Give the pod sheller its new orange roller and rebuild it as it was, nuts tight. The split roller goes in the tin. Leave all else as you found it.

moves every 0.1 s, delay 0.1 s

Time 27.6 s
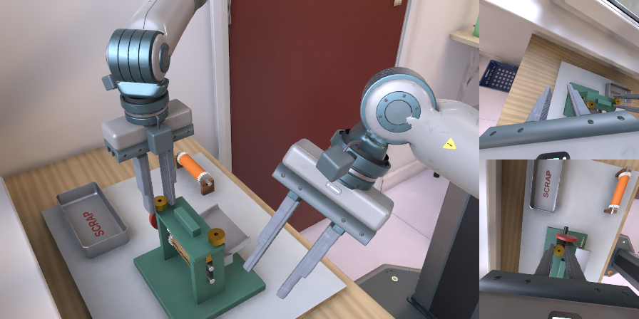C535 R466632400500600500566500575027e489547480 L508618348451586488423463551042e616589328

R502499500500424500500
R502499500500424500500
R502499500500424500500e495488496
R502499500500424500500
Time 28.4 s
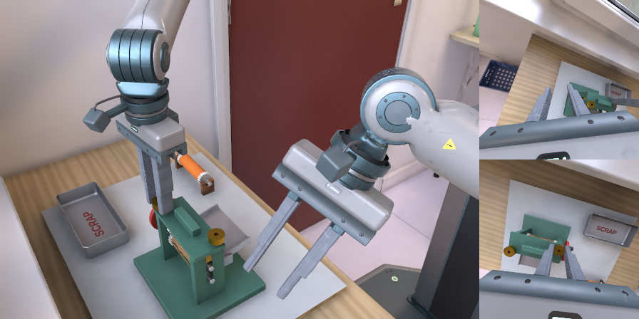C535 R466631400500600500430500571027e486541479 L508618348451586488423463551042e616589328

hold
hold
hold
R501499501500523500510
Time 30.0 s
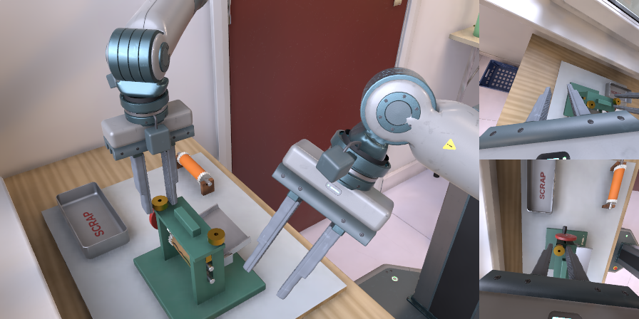C535 R466632400500600500594500533034e491551481 L508618348451586488423463551042e616589328

R501499500500575500500
R501499500500575500500
R501499500500575500500
R501499500500575500500
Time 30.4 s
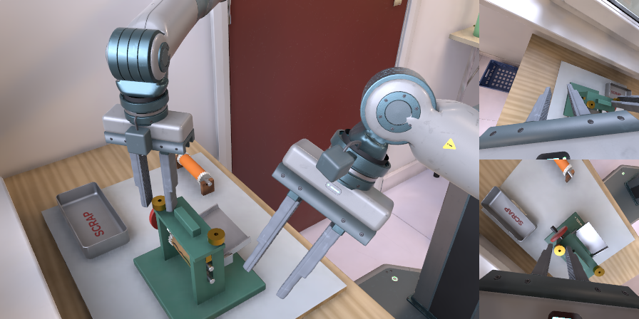C535 R466631400500600500593500462034e492554481 L508618348451586488423463551042e616589328

R501499500500576500500
R501499501500576500500e510515494
R501499501500576500500
R501499500500575500500 L502499500500502497500
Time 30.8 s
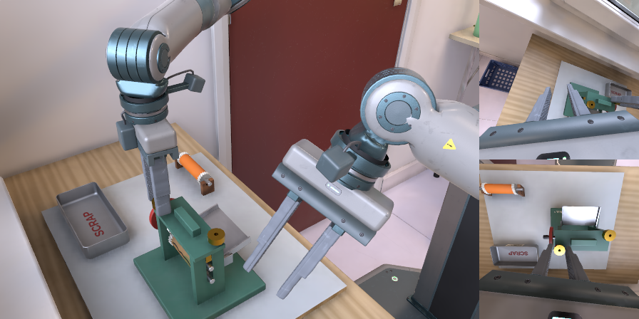C535 R466632400500600500534500406034e496560480 L508618348451586488423463551042e616589328

R501499500500575500500 L503499501500503493500
R501499500500575500500 L504498501500506488500
R502499500500575500500e514518491 L505499502500508484500
R502499501500575500500 L506498501500510482500
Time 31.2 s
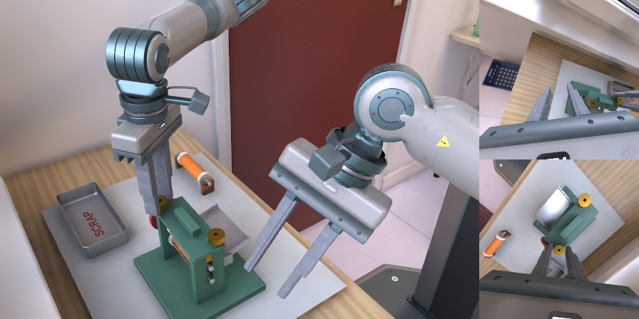C535 R466631400500600500445500416034e501567477 L509618348458590490422469555042e611586327

R502499500500572500500 L507498501501510480500
R502499500500555500500 L507497502502511480500
R502499500500531501489 L507496502502511480500
R501499500500493501500 L507496502503511481500e466472493
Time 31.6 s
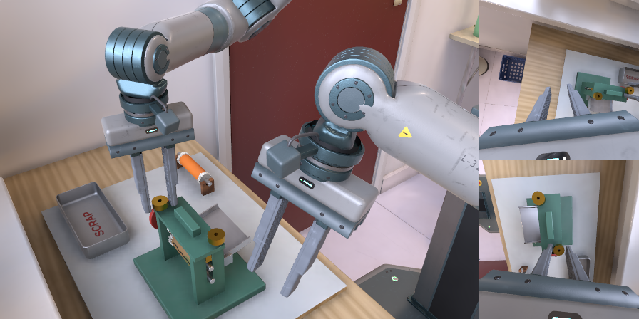C535 R466631400501600500405500468034e505571475 L510618348474596494423483562042e603582326

R501499501500461501500 L506496502503510482500e468469490
R501499501500438500500 L506496501503508485500e473470488
R501499501500429500500 L505496500502507488500e479475491
R501499501500425500500 L504497500502507493500e486481491
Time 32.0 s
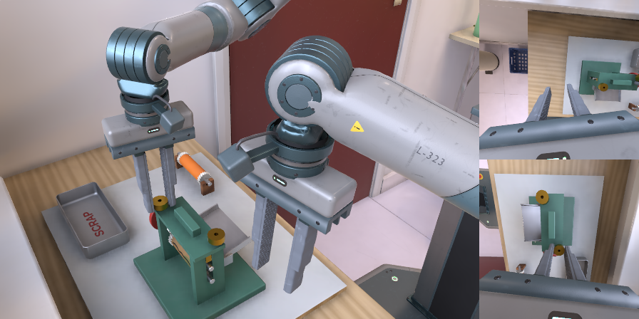C535 R466631400500600500421500439027e502568477 L512617349495600499429497571042e592571323

R501499500500424501500 L502498500501508496500e491484490
R501499500500424501500 L501499500500513499500e494480484
R501499500500424501500 L501499500500519500500
R501499500500424501500 L501499500500528500500e496480484
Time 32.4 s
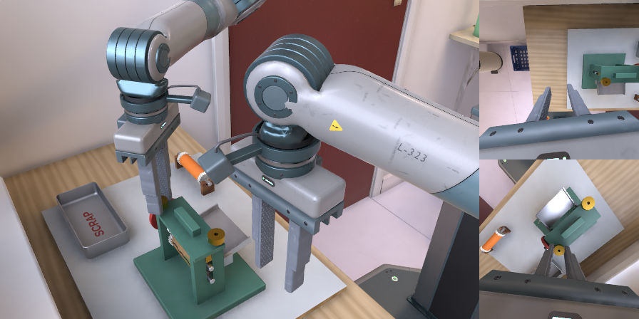C535 R466631400500600500481500402027e498563479 L512617349500600500435500576042e590567320

R501499500500424500500 L502499500500535500500
R501499500500424500500 L502499500500542500500
R501499500500424500500 L501499500501548500500
R501499500500424501500e490482499 L501499500501553500500
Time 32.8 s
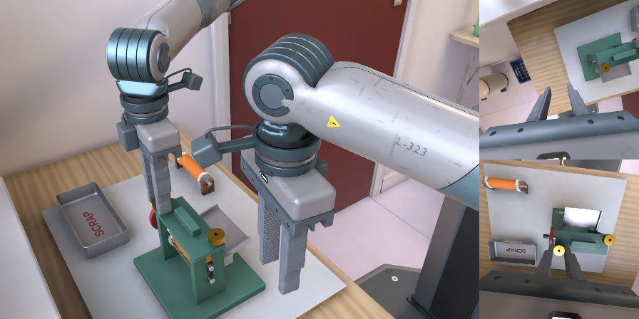C535 R466631400500600500568500427027e494557480 L512617349500600500472500596042e589560315

R501499500500424501500 L501499499500558500500
R501499500500424501500 L502500500500562500500
R501499500500424500500 L501499500500564500500
R501499500500424500500 L501499500500566500500
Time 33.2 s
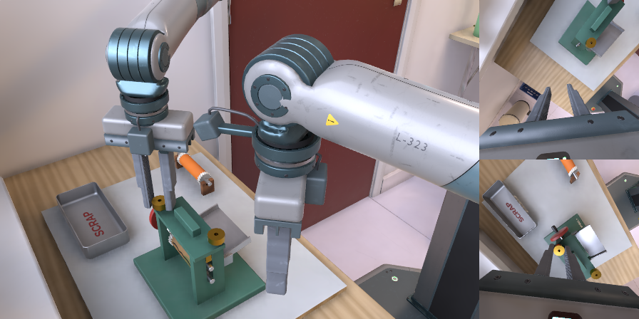C535 R466631400500600500600500491027e491552480 L512617349500600500526500597042e589556312

R501499500500424501500 L501499500500566500500
R501499500500424501500e493485497 L501499500500565500500
R502499500500424501500 L502499500500563500500
R502499500500424500500 L501499500500560500500
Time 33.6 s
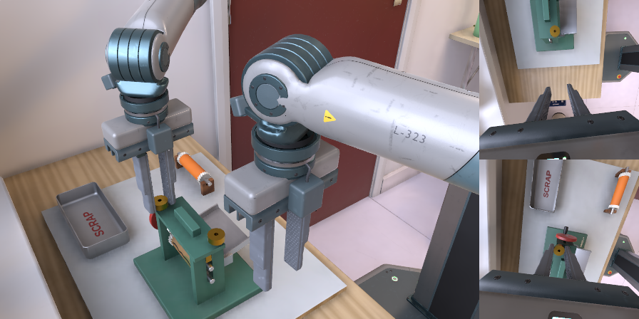C535 R466631400500600500574500568027e489548480 L512617349500600500583500555042e587551309

R501499501500424500500 L502499500501557500500
R501499501500425500500 L501499500501551500500
R501499501500425500500 L501498500500546500500
R502499500500424500500 L501499500500538500500
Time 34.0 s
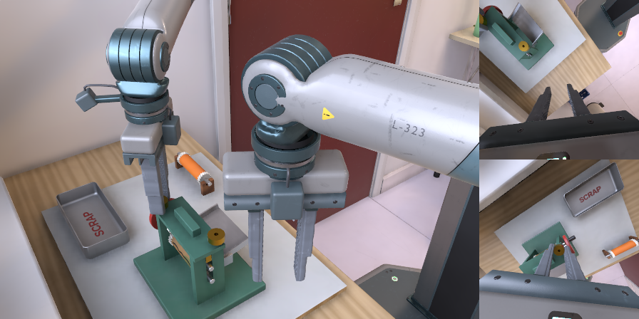C535 R466631400500600500489500599027e487543480 L512617349500600500599500488042e586545307

R501499500500427500500e496489494 L501498500500531501500
R501498500500441500500 L502499500500523500500
R501496501500460500500 L502499500500516500500
R501494500500478500500 L501499500500509500500
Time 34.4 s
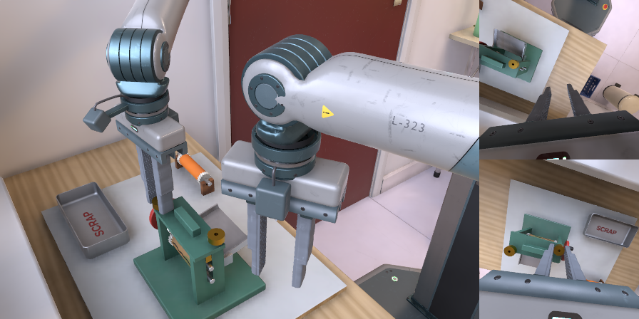C535 R466631400500600500429500570027e486540479 L512617349500600500591500458042e586544306

R501493500
R502495500500496500500 L501499501
hold
R502497500
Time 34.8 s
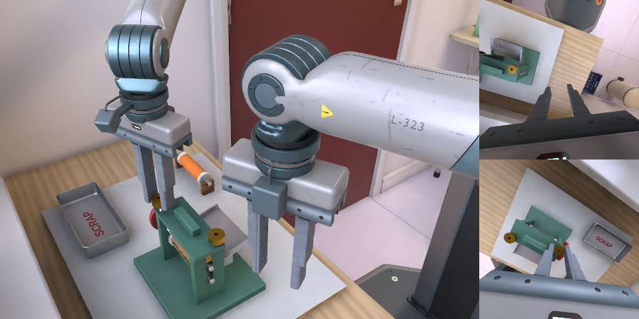C535 R466630400500600500417500555027e485539480 L512617349500600500587500451042e585543306

hold
R501498500
hold
hold
hold
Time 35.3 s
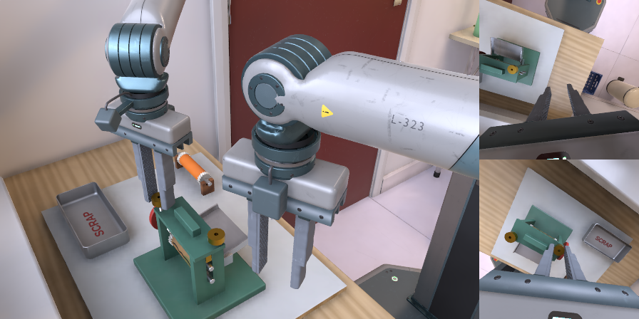C535 R466630400500600500417500555027e485538480 L512617349500600500587500451042e585543306

R502498500
R503498500
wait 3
R501490501500504500500
R502482502500509500500
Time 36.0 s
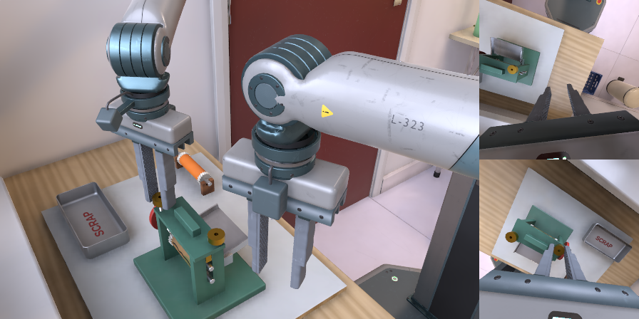C535 R466629400500600500417500555027e485538480 L512617349500600500587500451042e585543306

R505475507500515500500
R510475515500520500500
R516482526500523500500
R522490535500524500500 L501499501500501500500
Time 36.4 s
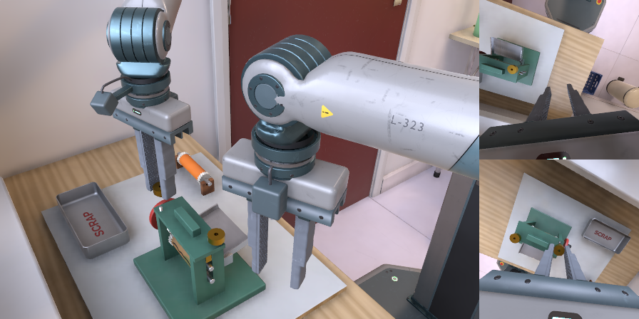C535 R467624402500600500425500566027e485536483 L512617349500600500587500451042e585543306

R526497541500525500500e503500540 L498499504500504500500
R528500544500525500500e504499542 L495499509500508500500
R528503544500525499500e506501541 L491498515500514500500
R528505543500525499500 L487498520500519500500
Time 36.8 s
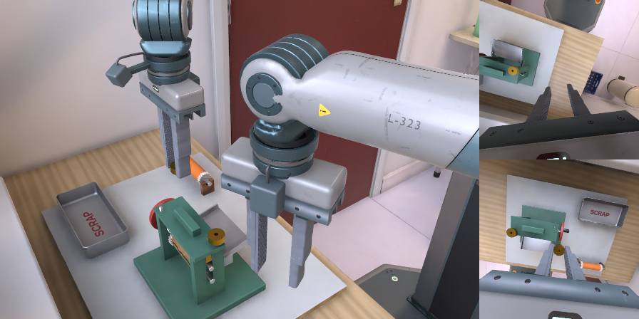C535 R474621413499600500445500584027e485536496 L511617350500600500586500448042e585543307

R525508540500525499500 L485498524500522501500
R523511537500525500500 L484498525500524501500
R521516532501525500500 L484498526500524500500
R519521528501525500500 L484498526500525500500
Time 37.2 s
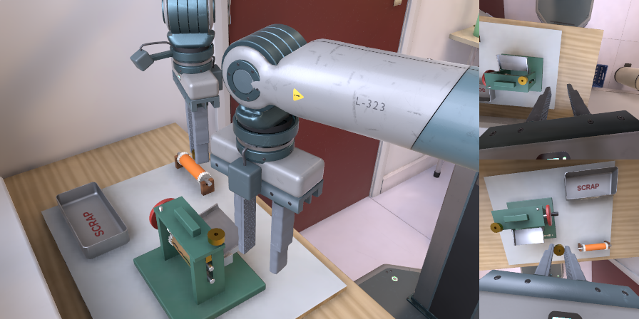C535 R483625428500600499473501596027e489538512 L506617358500600500570500428042e577541313

R515527522501525500500 L484498525500524500500
R512532518500525500500 L484498525500524501500
R509538512500525500500 L484498525500524501500
R506543507500525500500 L484498525500525500500
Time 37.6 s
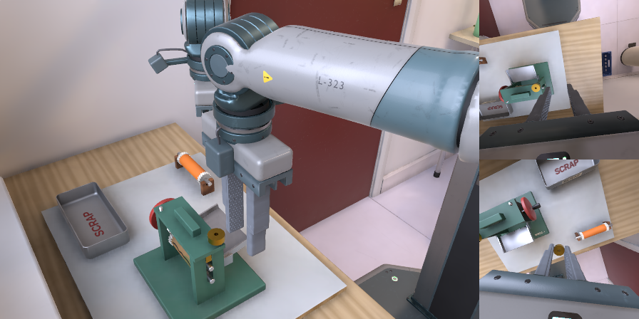C535 R487632434500600500497500600027e492541516 L501616365500600500551500414042e572540318

R504547503500525500500 L484499525500525500500
R503549501500524500500 L484499524500525500500
R502550500500524500500 L485501523501524501500
R502549500500523501500 L487504520501524501500
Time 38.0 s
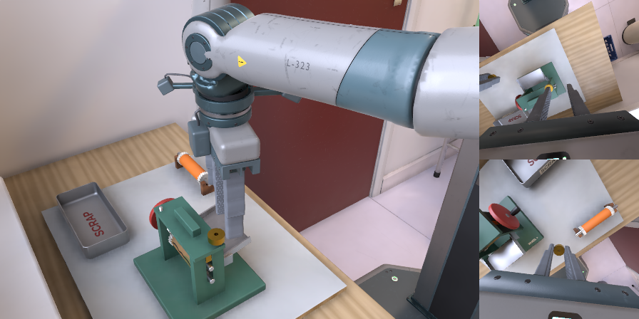C535 R488647436501600500525500597027e495550515 L495616373500600500525500403042e566539326

R502542500500518501500 L490508517500524501500
R501534500499511501500 L492511513500523500500
R501524500 L496512508500519500500
R501517500 L499512504500514500500
